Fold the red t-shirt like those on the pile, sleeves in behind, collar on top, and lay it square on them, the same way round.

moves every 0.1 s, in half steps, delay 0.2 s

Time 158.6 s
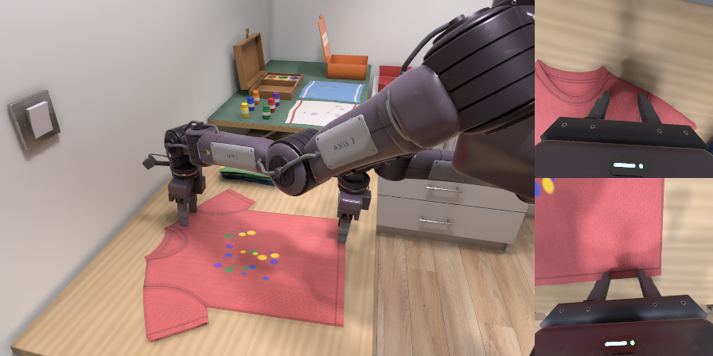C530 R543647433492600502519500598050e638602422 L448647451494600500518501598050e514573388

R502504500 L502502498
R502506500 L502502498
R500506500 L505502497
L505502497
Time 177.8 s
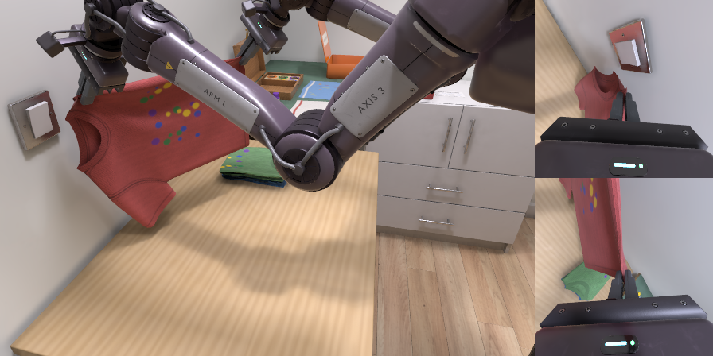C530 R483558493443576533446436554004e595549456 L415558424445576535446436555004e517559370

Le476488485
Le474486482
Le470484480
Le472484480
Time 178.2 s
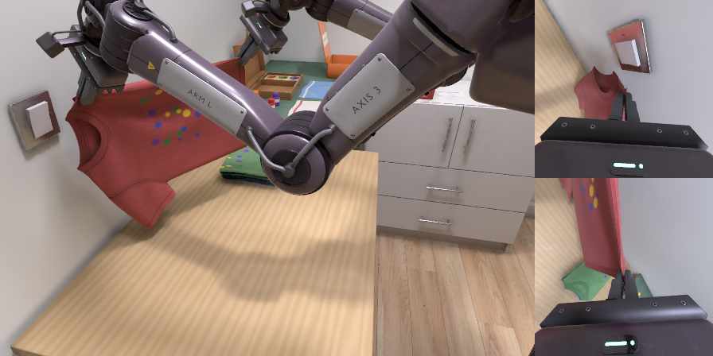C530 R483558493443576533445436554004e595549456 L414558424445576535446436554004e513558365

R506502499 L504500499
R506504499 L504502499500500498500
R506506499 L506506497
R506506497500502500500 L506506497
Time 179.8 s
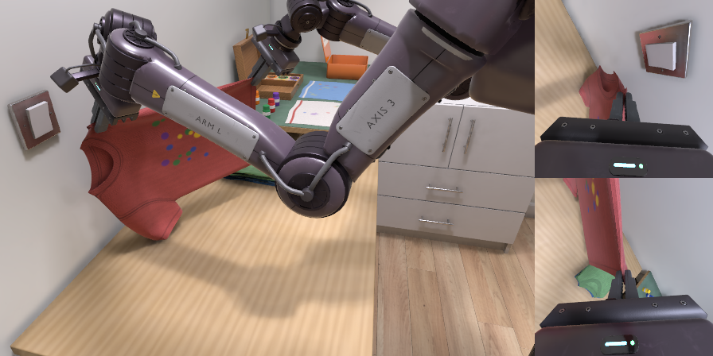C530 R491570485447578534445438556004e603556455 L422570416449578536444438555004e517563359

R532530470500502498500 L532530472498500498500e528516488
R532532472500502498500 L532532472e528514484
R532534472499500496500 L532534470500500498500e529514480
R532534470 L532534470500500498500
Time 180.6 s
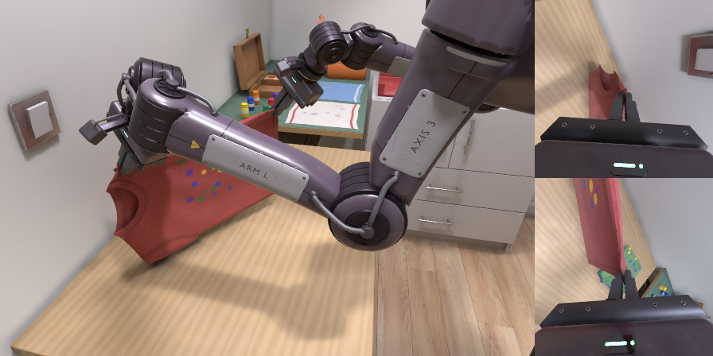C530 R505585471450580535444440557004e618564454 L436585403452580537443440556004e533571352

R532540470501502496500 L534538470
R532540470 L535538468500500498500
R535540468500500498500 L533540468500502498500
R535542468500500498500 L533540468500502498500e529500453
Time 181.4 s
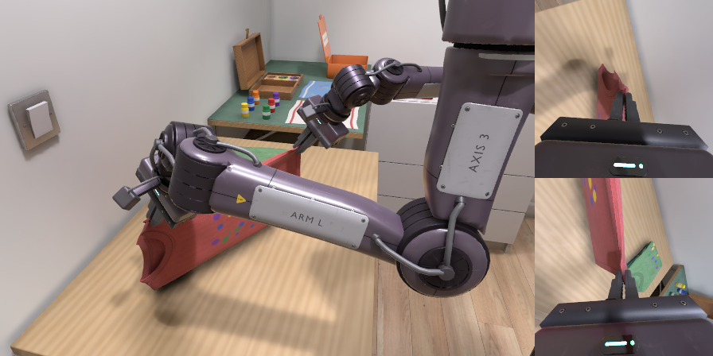C530 R519604458454581536443442558004e631563460 L449604389455582537442442558004e549574336

R532542470500500498500 L532542470498500498500
R532542470498502498500 L532540470
R532540472 L532540470500500498500
R532540472501500496500 L530540470
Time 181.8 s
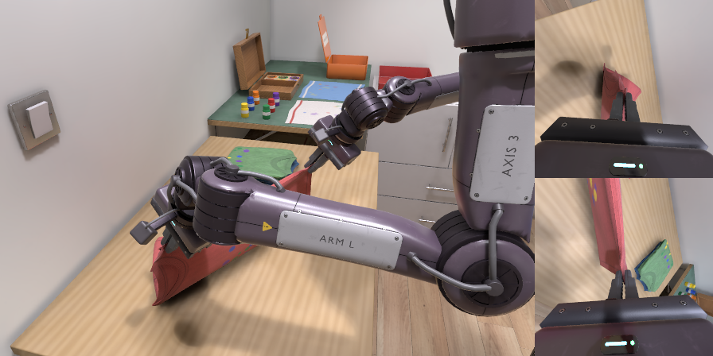C530 R525613451456582536442443558004e633561463 L456613382457583536441444558004e557573329

R530540470 L530538472500502498500
R530540472500502498500 L530538472
R530538474500502498500 L530538474500500498500
R530538474 L530536474500500498500
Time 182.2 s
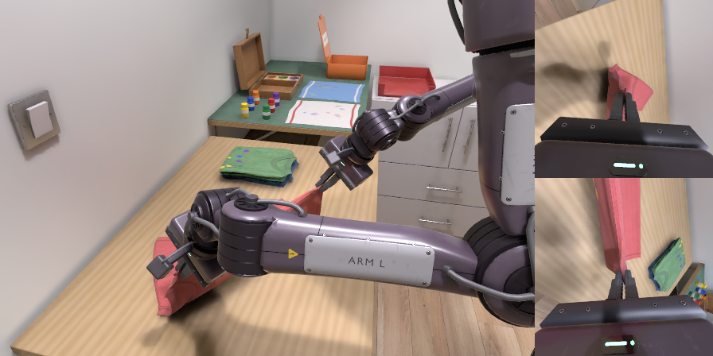C530 R532623444458583537441444559004e634560465 L462623376459583537441444559004e564571324

R528536474500500498500 L528534474498500498500
R528534476 L528534476
R528534476500500498500 L527534478500500498500
R526532475498500498500 L526532475
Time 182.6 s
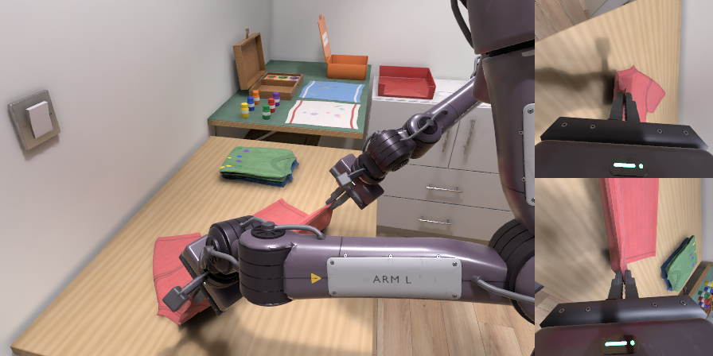C530 R537631439459583537441445559004e632559466 L468631370460584537440446559004e570569321

R525530477498502498500 L523530477500500498500
R525530477500502498500 L523530479
R523528479500500498500 L523528479
R521526481500500498500 L523526481500502498500
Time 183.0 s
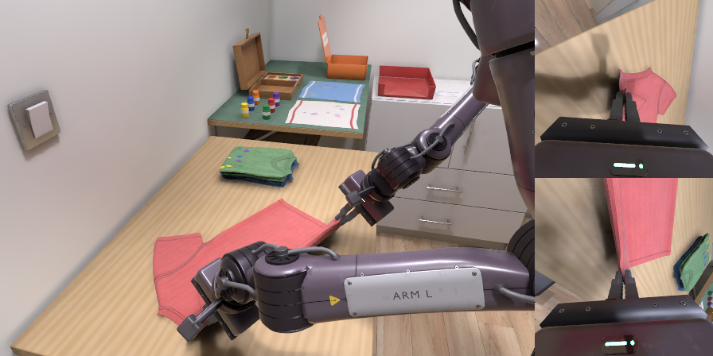C530 R542638434460584537441446560004e631560465 L473638365461584537440446559004e574567319

R521526481500500498500 L521524483
R518522484 L516520484
R511510491 L512510489
hold
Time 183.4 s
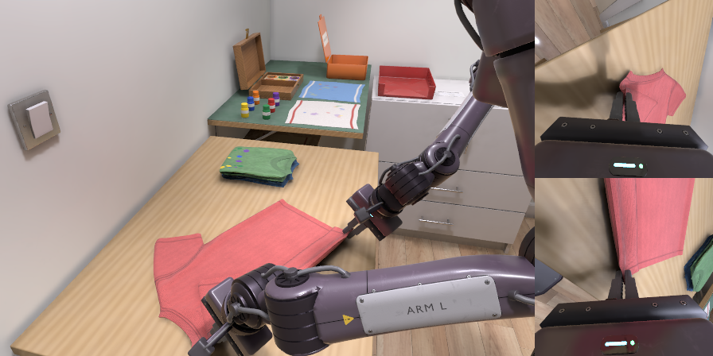C530 R546644430462584538440446560004e629561463 L477644361462585538440447560004e576566318

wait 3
L502498500
hold
hold
R502500500 L502500502
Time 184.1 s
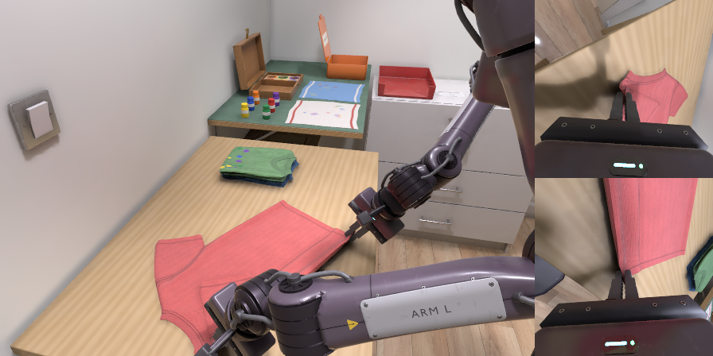C530 R547646429462585537440447560004e629561463 L478646360463585538440447560004e577566318

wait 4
R502500500500500500522 L502498500500500500522
hold
hold
R502498498
hold
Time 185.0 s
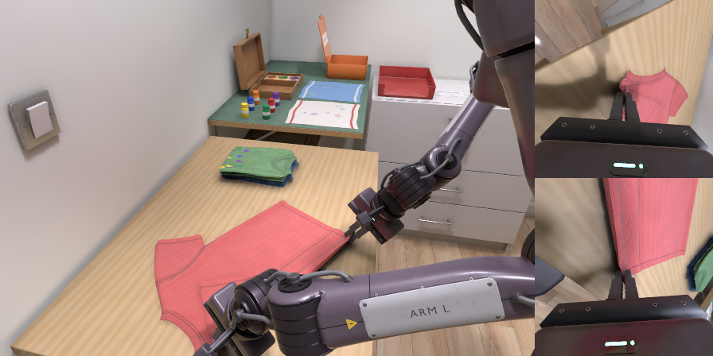C530 R547646429462585537440447560004e628561463 L478646360463585538440447560004e577566318

hold
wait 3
L504498499
R506498497 L507496495
R509496493500500500503 L509496493500500500503
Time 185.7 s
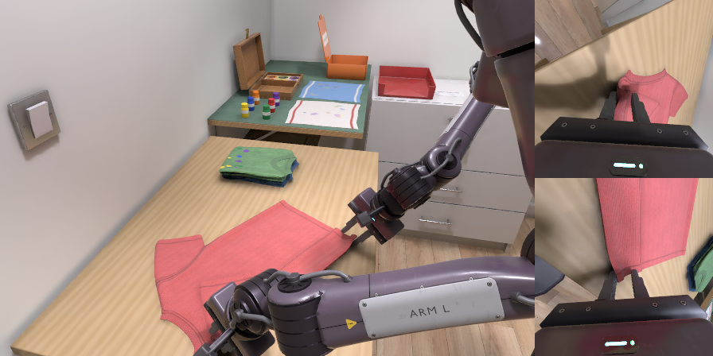C530 R547646429462585537440447560026e628561463 L478646360463585538440447560026e577566318

R511494491 L511494491
R511494491500502500504 L512492489500500500504
R511492491 L512492489
R512492489 L512492489
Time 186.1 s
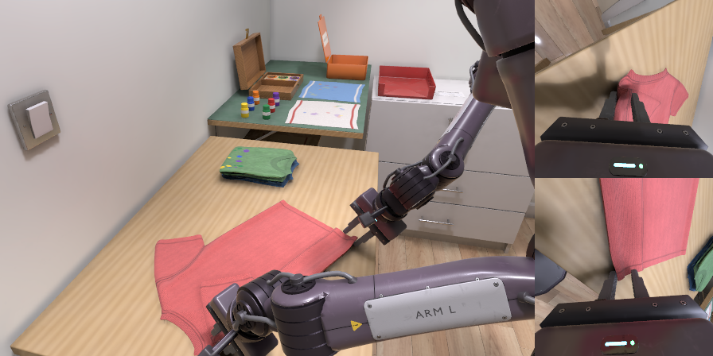C530 R548645427462585537440447560026e628561463 L480645359463585538440447560026e578565317

R511492491 L511492491
R511490491500500500503 L511490491500500502503
R509490493 L511488491
R507490493 L509488493
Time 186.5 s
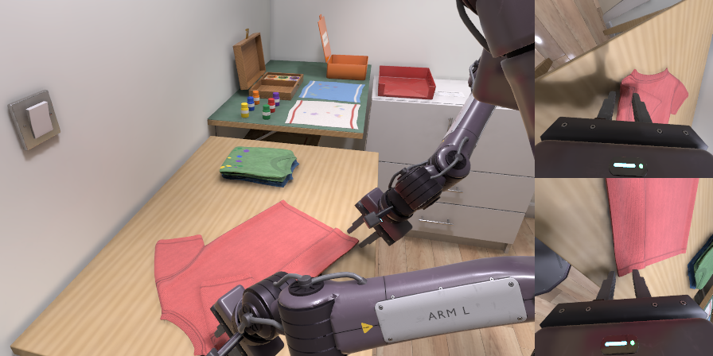C530 R551644425463585538440447560030e628561463 L482644357463585538440447560030e580564316

R507488495 L506488497
R505486497500500500503 L506488499500500500503
R504486499 L506486499
R504484499 L504484499e501494490
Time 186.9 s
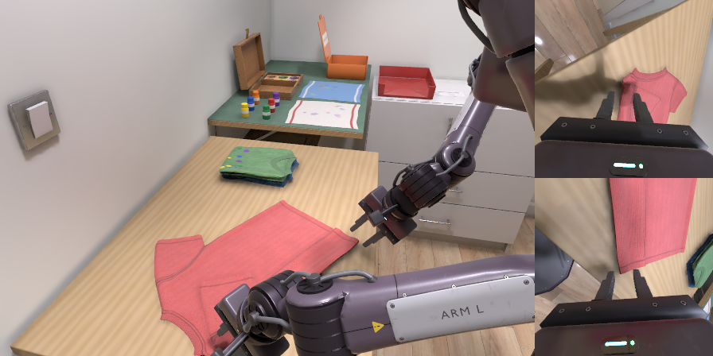C530 R552641424463585538440447560033e628560464 L483641355462585537440447560033e582563315

R504482499 L504482499
R502480498500500500503 L504478501500500500503
R502478498 L504478501
R502478500 L504478501
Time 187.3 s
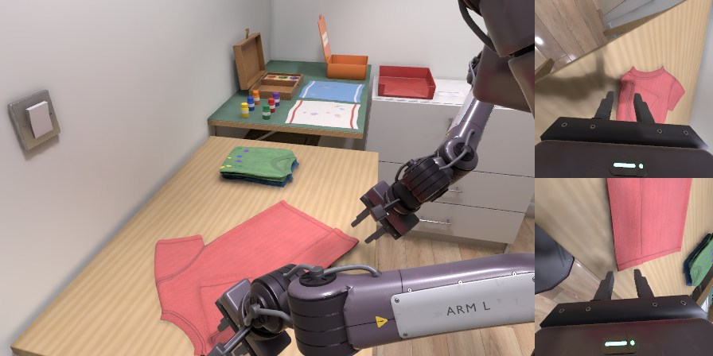C530 R552638423463585538440447560036e628559465 L484638355462585537440447560036e583562314

R502478500 L504478501
R502480500 L504478503
R497482504498500500500 L499478508498500502500
R490482511496498499500 L494476517
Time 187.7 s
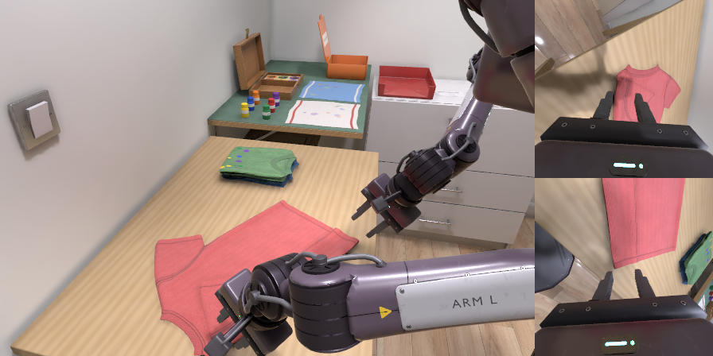C530 R552633423463585538440447560039e628558467 L484634355462585537440447560039e584561313

R481482520496498499500 L486476530498498502500
R472482530496500499500 L478476541497496504500
R467482536496500497500 L473476551497498504500
R464484539496498497500 L470476556497498504500
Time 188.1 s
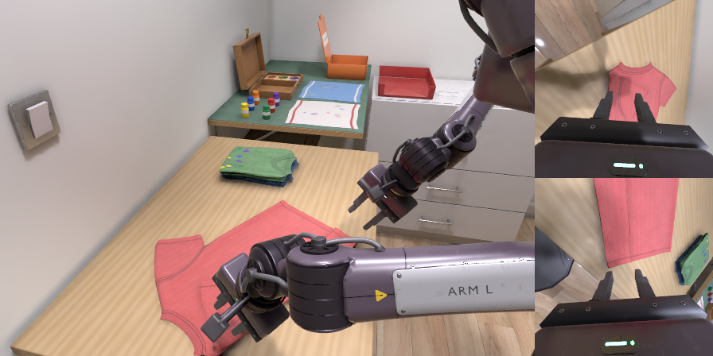C530 R550629426463586535439449561039e632559467 L482629359461585536440447560039e583562315

R460482541496498499500 L468476558
R460482541496498499500 L468476558498498502500
R464482539494500497500 L468476556496498501500
R465480538492500497500 L468478556496500499500
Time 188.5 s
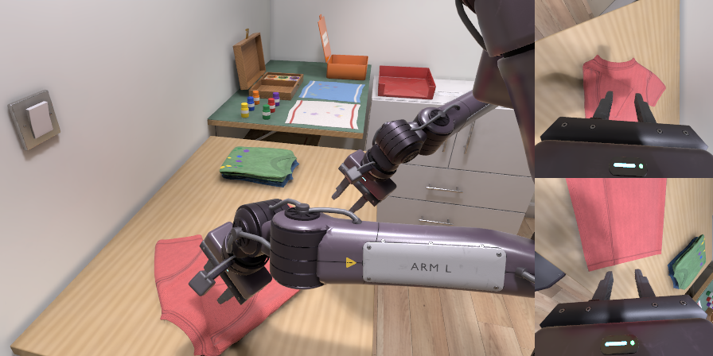C530 R541626434464588532438452562039e638563461 L475624371459585534440447560039e578566320

R466480540491500495500 L468478556496500497500
R466480540491498495500 L468478558497500495500e439520534
R466482540491498495500 L466480560497500495500
R466480540491500495500 L464480560495500495500
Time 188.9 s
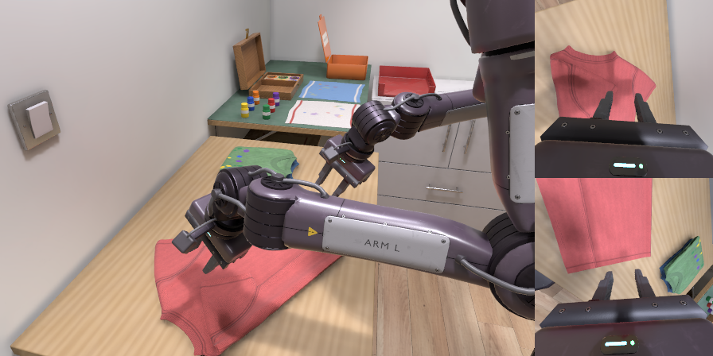C530 R532622443467591527436458565039e638569450 L468619384459586531439449561039e568571326

R466480540493500495500 L463480562
R468480540493500495500 L465482562496500497500
R469480538493500495500 L466482558496500497500
R471482536493500495500 L466482556496500497500
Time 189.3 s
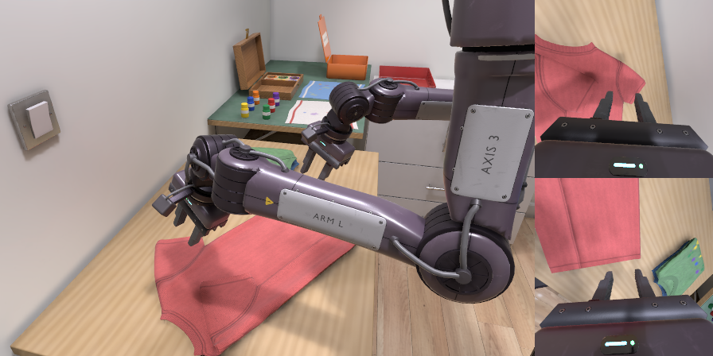C530 R525618451471593520434465566039e630572440 L460615396462588528438453563039e554574335

R471484536492500497500 L469482552496500497500
R476484531494500497500 L473484549498500498500
R487488518 L486490530
R499496506500500500500 L497494508500500500500
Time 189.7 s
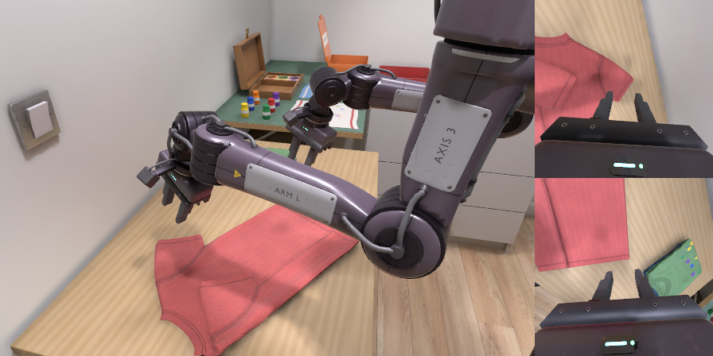C530 R517615461475596513432473568039e619570436 L451612411464590525436457564039e542573344

hold
hold
R502498498
hold
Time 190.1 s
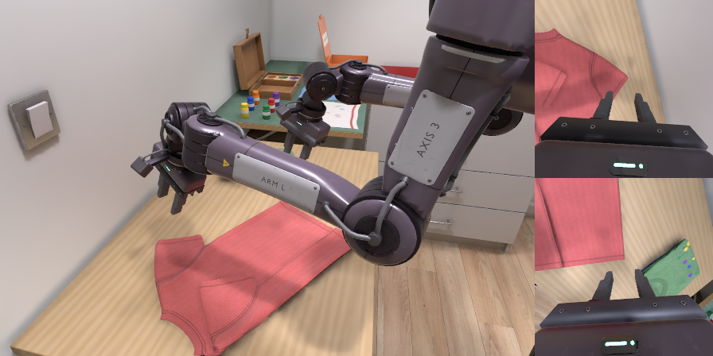C530 R515613463476596512432474569039e616569436 L449611414465590525436458564039e538573347

hold
R500498500 L502500500
hold
hold
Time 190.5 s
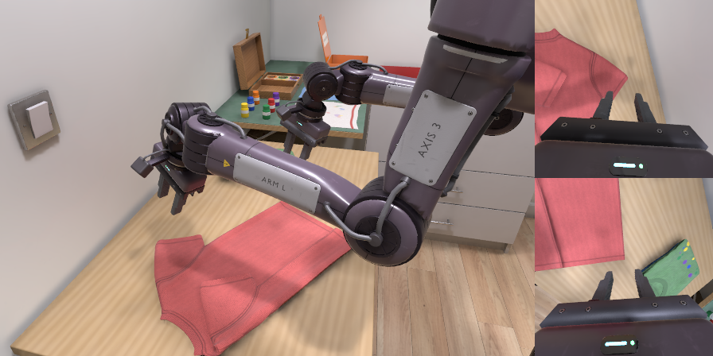C530 R515613463476596512432474569039e615569436 L449611414465590525436458564039e538573347

hold
R504504501 L504502501
R504516501e496516497 L504514501e490514499
R504532501e496534497 L502532500e490532501
R502544498e496540501 L502544500e494542501
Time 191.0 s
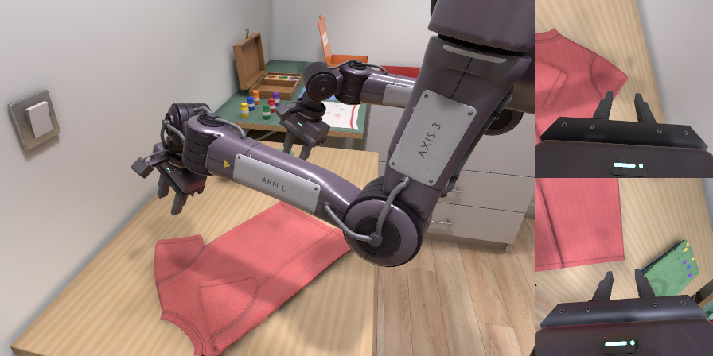C530 R515614463476596512432474569039e615569436 L449611415465590525436458564039e538573347

R502550500e495538505 L502548500e496540499
R504544501e495538503 L502542500e496538499
R504536501e496538499 L504536499e496538501
R502532500e494538499 L504532499e495538503
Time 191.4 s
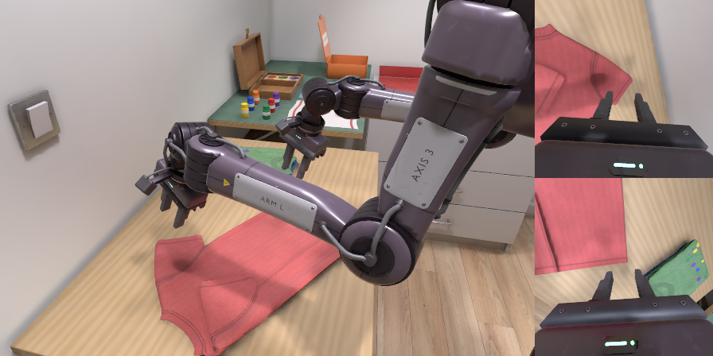C530 R515623463476596512432474569039e616578436 L448621415465590525436458564039e537581346

R502522498e492536499 L502522498e497538508
L502506500
hold
R504498501
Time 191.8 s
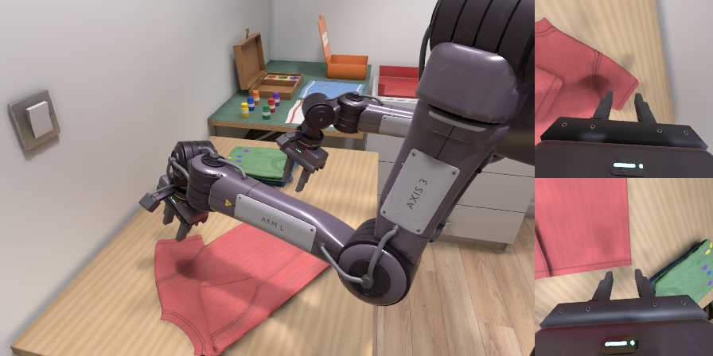C530 R515631463476596512432474569039e615586436 L449629414465590525436458564039e537589346

hold
hold
R497506504497500495500 L492506513495500495500
R493510507493500493500 L483510522489500490500
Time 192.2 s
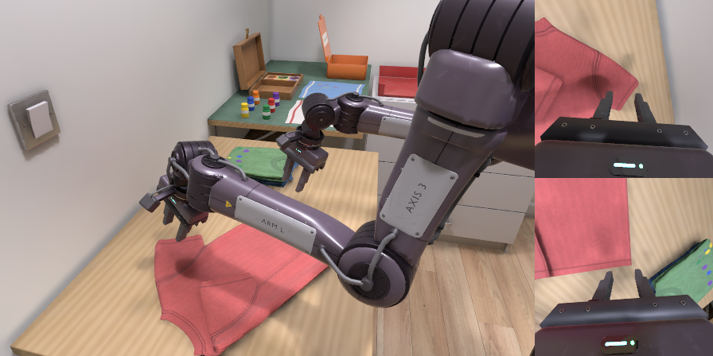C530 R515631463476596512432474569039e615587436 L449628415465590525436458564039e538590347

R493508505 L488506516491500493500
Re488492513
hold
R506496499500500500500e489490519 L505496497
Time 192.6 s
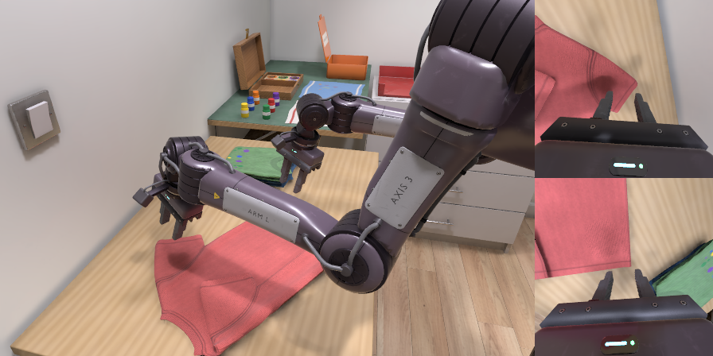C530 R513633464479597509431478569039e612585436 L446630418470593520434465567039e532588351

R500504502497500495500e475484519 L495506509495500495500
R491514509493500491500e460478515 L481516524487500488500
R487520508489500488500 L476522531482498483500
R489522507488500486500 L478524529480498481500
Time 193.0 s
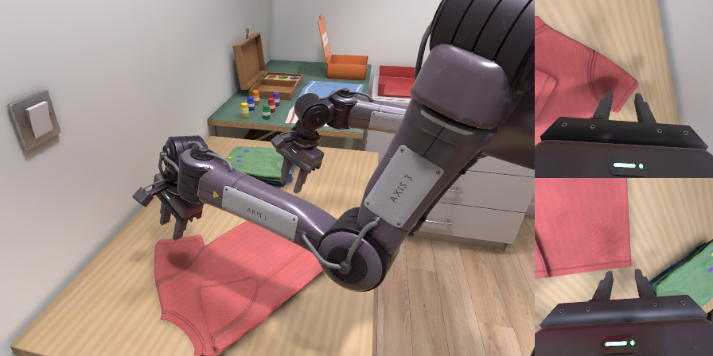C530 R514633464480598509431480569039e609584439 L446631418471594518434467567039e530587353

R493522505489500488500 L485522522482500483500
R498520502491500491500 L492520517484500486500
R500520500493500491500 L496522512487500488500
R498522502495500493500 L496524512491500491500
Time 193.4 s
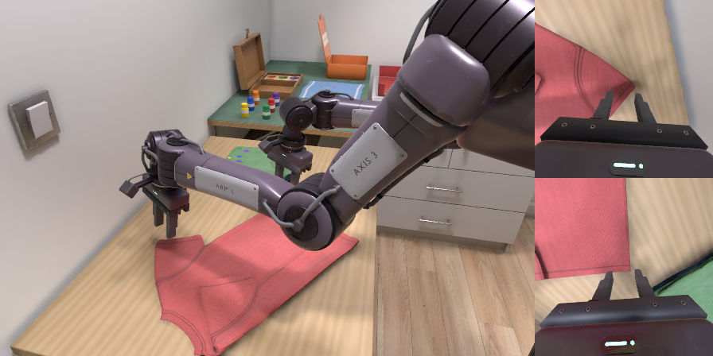C530 R510638466490599500430492571039e600578441 L440637425484599504430486570039e517579364

R497524504497500494500 L497526510491500493500
R498522502497500495500 L497524508493500493500
R500518500497500495500 L501522504495500493500
R504516499497500495500 L504518501495500495500
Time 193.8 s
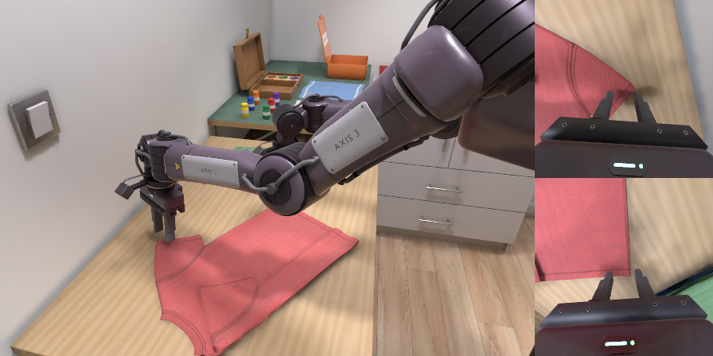C530 R509644467496600496429500571039e595573443 L438643428492600495429498571039e510570372

R504510499 L506510499496500497500
hold
hold
hold
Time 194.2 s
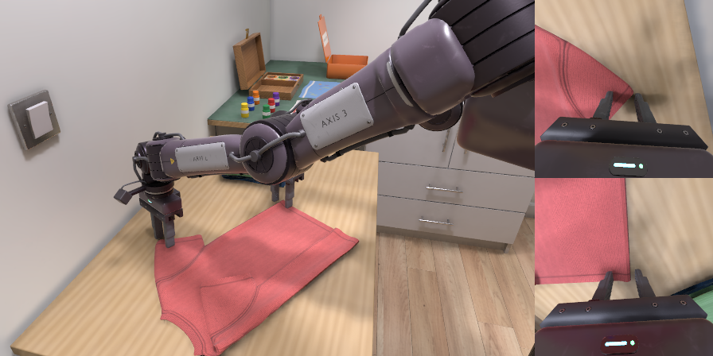C530 R509647467499600494429504571039e592570445 L438648428496600491429503570039e505562378

hold
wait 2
R506496501
hold
R506496499
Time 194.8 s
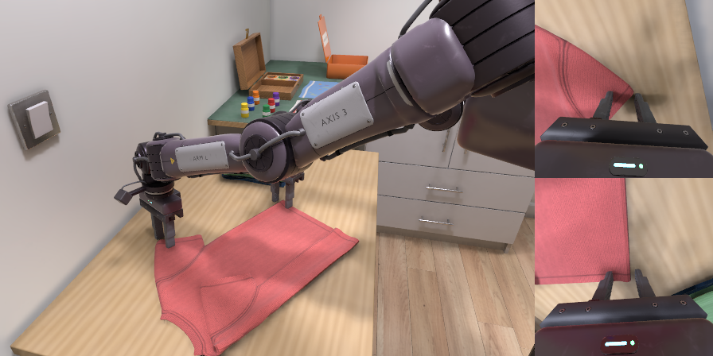C530 R509648467499600494429504571039e592570445 L438648428496600491429504571039e505562378

hold
hold
hold
R504500499 L505498497
R504504499 L505502497
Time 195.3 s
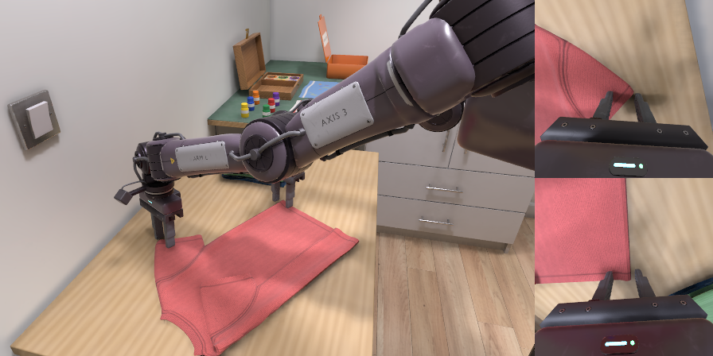C530 R509647467499600494429504571039e592571445 L438648428496600491429504571039e505562378

R504504499 L506502497
R504504499 L506504497
R504504499 L506504497
R502506498 L509504495
